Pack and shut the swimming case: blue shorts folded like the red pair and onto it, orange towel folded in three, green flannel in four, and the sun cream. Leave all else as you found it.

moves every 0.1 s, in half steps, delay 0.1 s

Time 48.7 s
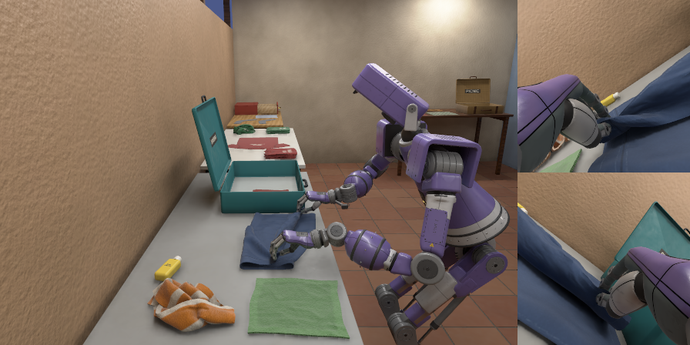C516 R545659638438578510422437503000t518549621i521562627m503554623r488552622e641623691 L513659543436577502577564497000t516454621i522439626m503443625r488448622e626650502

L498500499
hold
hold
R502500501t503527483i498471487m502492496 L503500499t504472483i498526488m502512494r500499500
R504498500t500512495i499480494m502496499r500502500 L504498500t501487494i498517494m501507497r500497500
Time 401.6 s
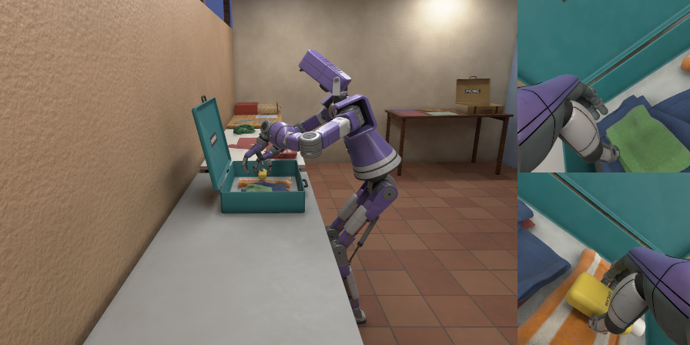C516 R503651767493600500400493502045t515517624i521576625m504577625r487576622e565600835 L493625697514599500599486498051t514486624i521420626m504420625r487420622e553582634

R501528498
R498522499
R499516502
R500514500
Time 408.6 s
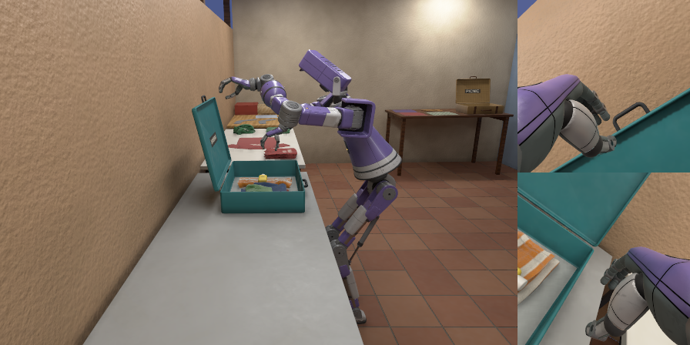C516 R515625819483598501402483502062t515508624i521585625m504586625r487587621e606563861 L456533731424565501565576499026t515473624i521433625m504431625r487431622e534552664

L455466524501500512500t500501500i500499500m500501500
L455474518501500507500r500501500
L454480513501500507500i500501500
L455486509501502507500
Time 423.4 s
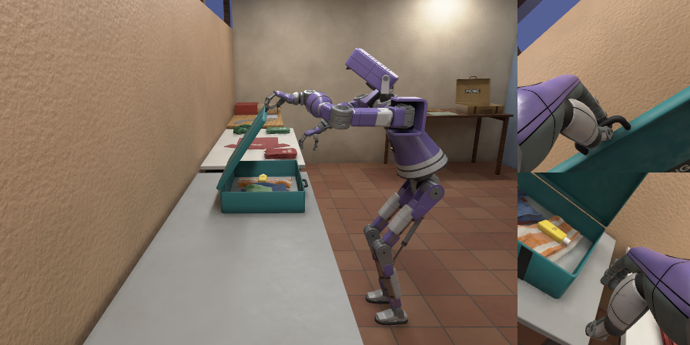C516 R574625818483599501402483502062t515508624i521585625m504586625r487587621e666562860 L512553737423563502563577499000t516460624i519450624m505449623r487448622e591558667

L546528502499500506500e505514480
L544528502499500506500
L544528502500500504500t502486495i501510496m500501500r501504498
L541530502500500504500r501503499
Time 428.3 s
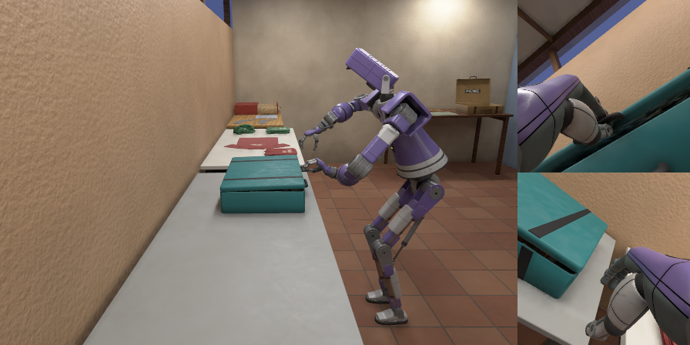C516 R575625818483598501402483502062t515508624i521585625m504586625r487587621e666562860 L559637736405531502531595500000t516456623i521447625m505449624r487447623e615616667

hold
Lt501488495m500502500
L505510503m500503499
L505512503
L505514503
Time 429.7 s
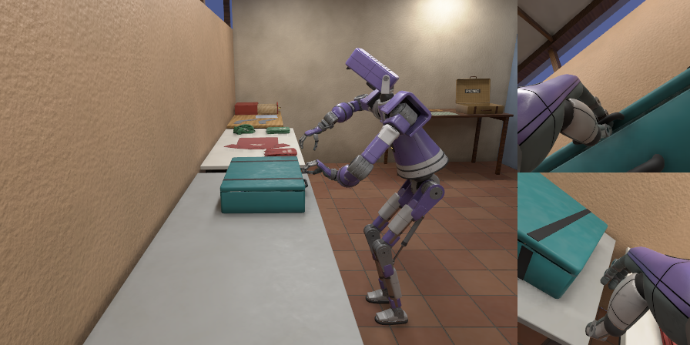C516 R575625818483598501402483502062t515508624i521585625m504586625r487587621e666562860 L559640737405531502531595501000t515456623i521447626m505449624r487447623e616617667

hold
hold
L504512502
L504514502
hold
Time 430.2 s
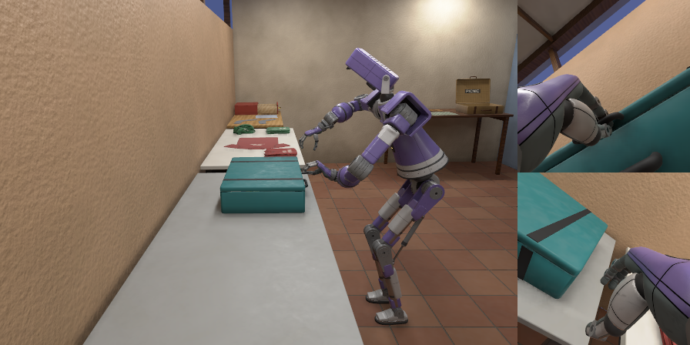C516 R575625818483598501402483502062t515508624i521585625m504586625r487587621e666562860 L559640737405530502530595501000t515456623i521446626m505449624r487447623e616617668

L504514502
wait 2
Lt501494497i499508497m500501499r500501500
L504510502t500501500i500501500m500501500r500501500
L504508502i500499500m500499500r500499500
L502506501t500502500m500498500r500499499
L502504501t500502500i500500499m500498500r501498499
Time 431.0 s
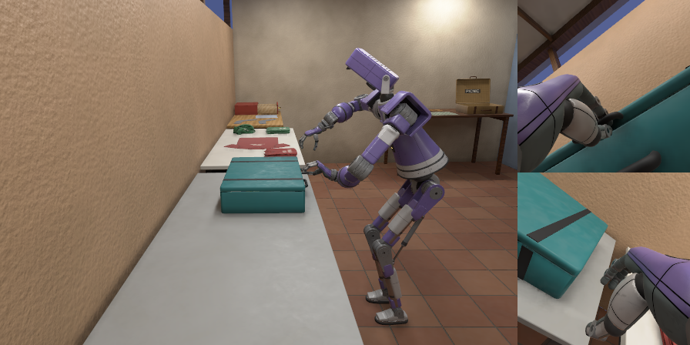C516 R575625818483599501402483502062t515508624i521585625m504586625r487587621e666562860 L559641737405531502531595500000t515456623i521443626m504448625r486445624e616618668

L502500501t500503500i500499499m500497500r501498499
L500498500t500510501i500492499m500490500r501492499
Lt500516501i500485498m500485500r500485499
L499496497t500517501i500486499m500485500r500485499
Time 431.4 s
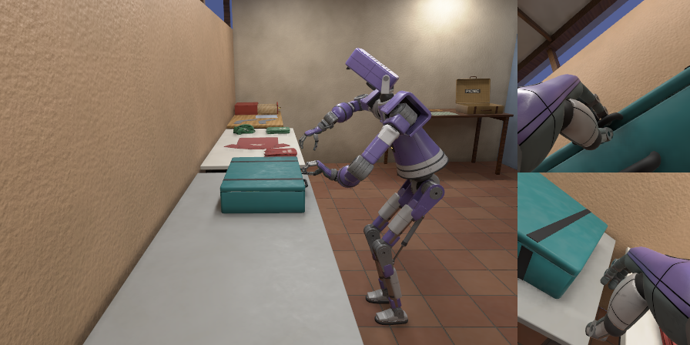C516 R575625818483598501402483502062t515508624i521585625m504586625r487587621e666562860 L560640737405531502531595500008t515463623i521439625m504441625r487439622e616617668

Li500492501m500491501r500491499
L500498500i500498501
Lr500501500
Li500501500r500501500
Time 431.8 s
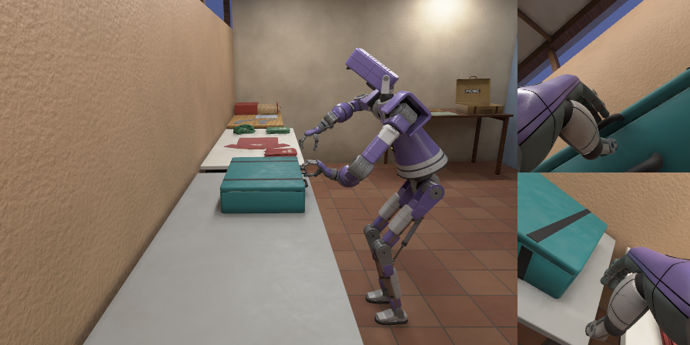C516 R575625818483598501402483502062t515508624i521585625m504586625r487587621e666562860 L560640737405531502531595500034t515477624i521428625m504429625r487427621e616617667

Lt500501500
Rt500497500i500503500m500503500r500502500 L504500500
R502502501t500492500i500509500m500508500r500508500 L525498503e515512496
R504502502t500486500i500514500m500513500r500512500 L548498506e528522494
R508502502t500484499i500515499m500516500r501513500 L560496505e541530489
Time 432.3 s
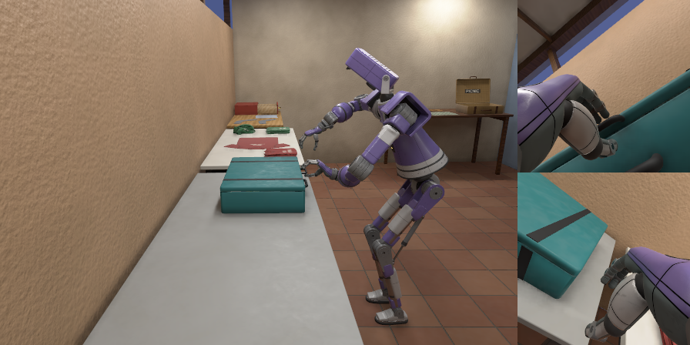C516 R575625818483598501402483502069t515505625i521589626m504589626r487590622e666562860 L562639737405531502531595500034t515478624i521428625m504429626r487428621e617618667

R508502502500498500500t500488498i500511498m500513499r500512500 L563494500t500503501i500497500m500497500r500497500e548530484
R509502504m500507500r500507500 L558490486500500496500t500509501i500492500m500491500r500491500e542520474
R513504506r500504500 L552488476500500491500t500514500i500487500m500486500r500486500e538512463
R516504508 L549484468500500487500t500517500i500484500m500483500r500484500e543508454
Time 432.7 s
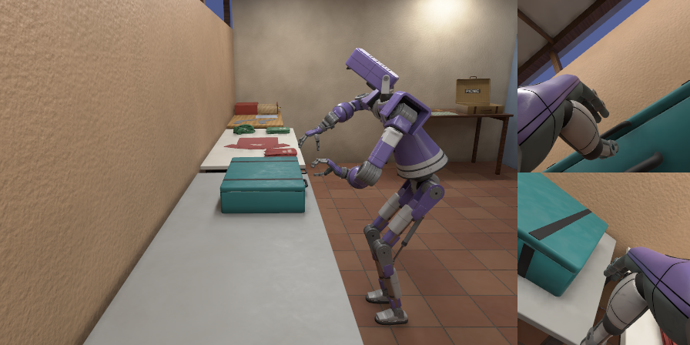C516 R576625819483598500402483502096t515489623i521605624m504606625r487605622e668561860 L575638736406533502533594500041t515481625i521425626m504425626r487425622e626624663

R518504509 L544480464499500484500t500518500i500483500m500483500r500483500
R519504512 L542478460499500484500t500518500i500482500m500483500r500483500
R518504509 L536482458499500484500t500515498m500485499r500485500
R516504508 L532484453499500484500i500491498
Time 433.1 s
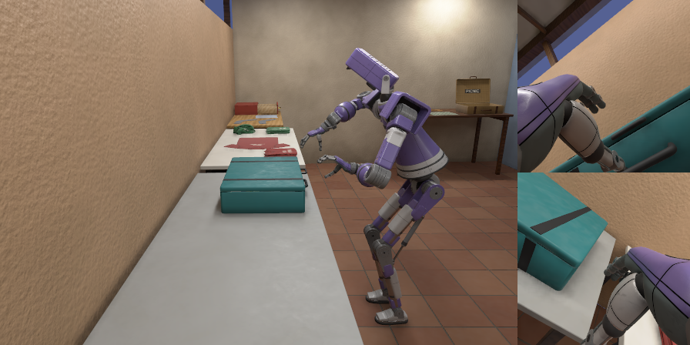C516 R580626820483598500402483502096t515488623i521605624m504606626r487607622e671558860 L584635730409542502542591499079t515500625i521406626m504406626r487406622e633624653

R513504506 L526484446501500485500i500496499
R513506506 L521486444501500485500e515468443
R511504505 L517488448500500487500r500499500e511466450
R507502504 L511492468
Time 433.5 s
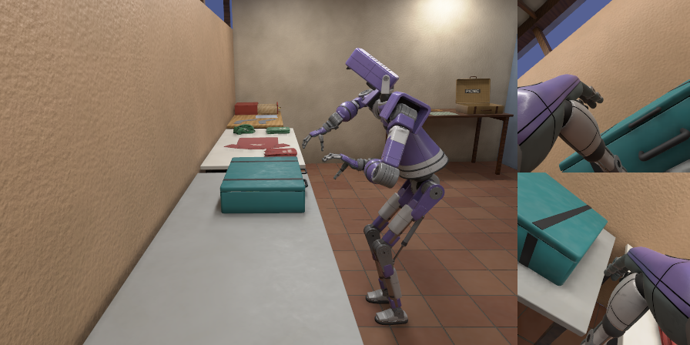C516 R583627822483598500402483502096t515488623i521605624m504606626r487607622e674555860 L590631719415553502553585499096t515512623i521394624m504394625r487394622e638618641

L504496488499498497500
hold
L499500502500500500500
hold
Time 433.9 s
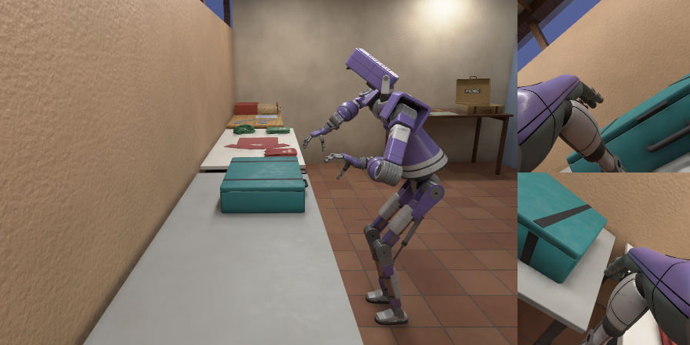C516 R584628822483598500402483502096t515488623i521605624m504606626r487607622e675554860 L593630713418557501557582499096t515512623i521394624m504394625r487393622e639616637

hold
hold
hold
hold
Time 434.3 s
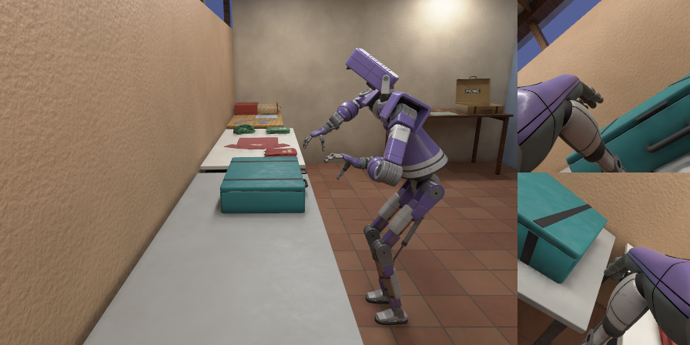C516 R584627822483598500402483502096t515488623i521605624m504606626r488607622e675554860 L593630714418557502557582499096t515512623i521394624m504394625r487393622e639616637

hold
hold
hold
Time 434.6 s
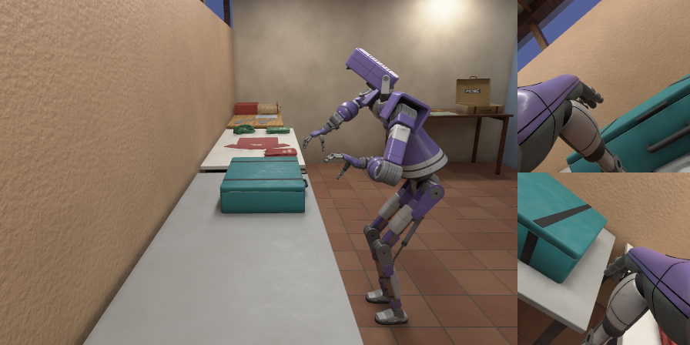C516 R584627822483598500402483502096t515488623i521605624m504606626r487607622e675554860 L592630714418557502557582499096t515512623i521394624m504394625r487393622e639616637

hold
hold
hold
hold
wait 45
done
